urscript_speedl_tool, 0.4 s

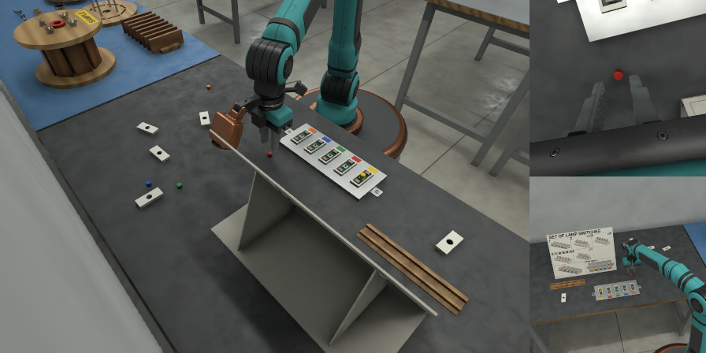R 4 585 656, 0 100 0, 66 0 -75, 28. Base. Camera 636, -1 74 67, 100 1 0

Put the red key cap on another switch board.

speedl(in_tool([0.001, -0.001, 0.005, -0.01, 0.00, -0.01]), a=5)
rq_move(189)
set_base([0.000, 0.000, 0.000])
